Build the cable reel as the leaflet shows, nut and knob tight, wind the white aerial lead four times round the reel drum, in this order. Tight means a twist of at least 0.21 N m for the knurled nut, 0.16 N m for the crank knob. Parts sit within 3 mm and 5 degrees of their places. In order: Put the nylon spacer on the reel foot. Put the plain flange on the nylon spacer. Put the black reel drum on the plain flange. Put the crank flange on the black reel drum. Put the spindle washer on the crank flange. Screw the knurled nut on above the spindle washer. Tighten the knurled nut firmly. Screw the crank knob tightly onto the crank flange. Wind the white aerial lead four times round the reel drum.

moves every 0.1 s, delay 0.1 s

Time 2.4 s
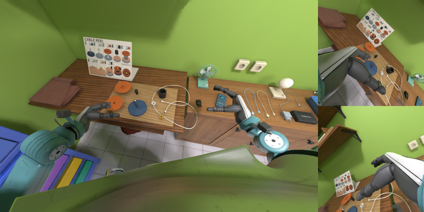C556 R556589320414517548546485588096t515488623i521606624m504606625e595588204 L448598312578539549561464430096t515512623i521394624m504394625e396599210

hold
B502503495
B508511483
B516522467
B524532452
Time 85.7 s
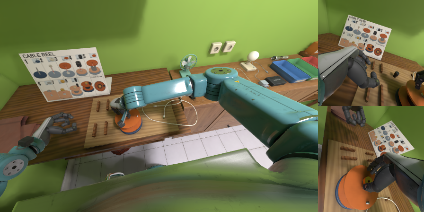C556 R452617317496600503416495554040t511514624i524569625m506568625e547563314 L403611306563554555565500424018t517476606i517430608m506456574e386581188

R489499514500495501500t503508500e493492501
R496500518500495501500t500509499
R504500518501495500500t497509499
R511500517501495500500t493506499
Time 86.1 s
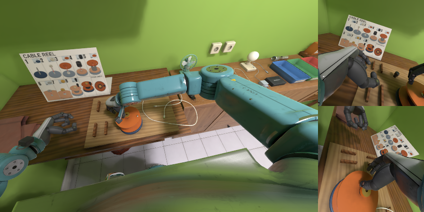C556 R447618320495600502412495547036t523518625i524569625m506568625e543561314 L403611306563554555565500424018t517476606i517430608m506456574e386581188

R517500511501495500500t491501500
R519501502500494500500t491496500
R517501493500494499500t492490501
R512500486500494499500t496487502
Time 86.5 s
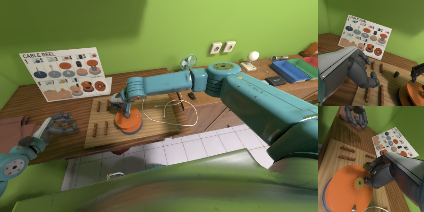C556 R452618324495600502409494540022t515532622i524569625m506568625e549560315 L403611306563554555565500424018t517476606i517430608m506456574e386581188

R504501482500494500500t500487502
R497502481499495500500t503489502
R490502484499495500500t506492501
R485502489499495500500t508497501
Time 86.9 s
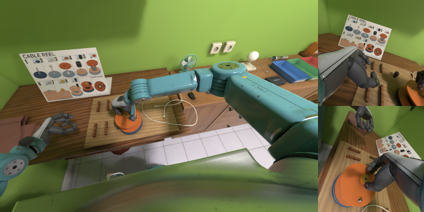C556 R454617318495600502406495532036t507518623i524569625m506568625e551560316 L403611306563554555565500424018t517476606i517430608m506456574e386581188

R482501498500495500500t508502501
R483501506500494500500t506506500
R488500513500494500500t503509500e489492501
R495500518500495500500t499511499e495491502
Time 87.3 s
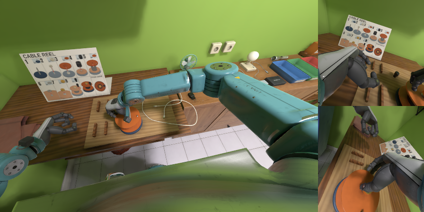C556 R448618316496600501403495525043t518511625i524569625m506568625e545559315 L403611306563554555565500424018t517476606i517430608m506456574e386581188

R503500519501495501500t495510499
R511500518501495500500t493507499
R517501512501494500500t491500500
R519501503500494500500t490495501
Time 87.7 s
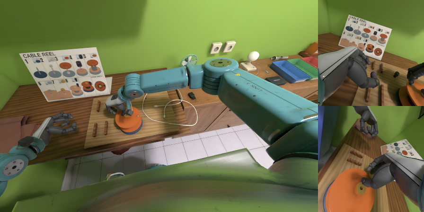C556 R448617321495600501402495517026t522528623i524569625m506568625e546557316 L403611306563554555565500424018t517476606i517430608m506456574e386581188

R518502494500494499500t490490502
R515503487500495499500t494485503
R507503482500495500500t499485502
R499503481500495499500t503488502
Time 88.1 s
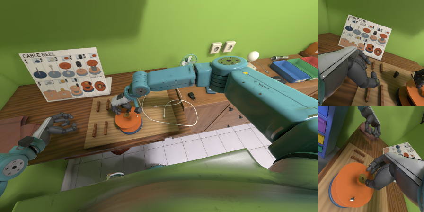C556 R454617320495600501401494509027t508527623i524569625m506568625e551556317 L403611306563554555565500424018t517476606i517430608m506456574e386581188

R491503484499494499500t506490502
R486504489499494500500t508494501
R484505497499495500500t510498501
R485505504499495500500t510504501
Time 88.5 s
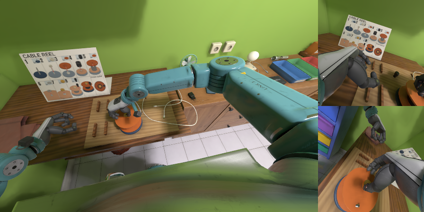C556 R451617314495600501400495501042t508512624i524569625m506568625e548556317 L403611306563554555565500424018t517476606i517430608m506456574e386581188

R488505510499495501500t509511501
R492505514500494502500t506518500
R500505515500494502500t502524499
R506505515500494502500t498528499
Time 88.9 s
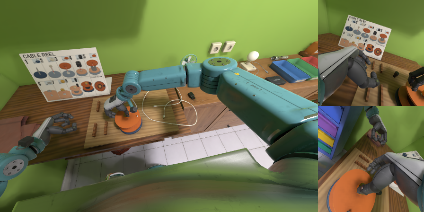C556 R447617317497600500400497493054t523500624i524569625m506568625e542556316 L403611306563554555565500424018t517476606i517430608m506456574e386581189

R511505511500494502500t496530498e511502501
R514505505501494502500t494529497
R513505497501494502500t491526496
R511505491500495501500
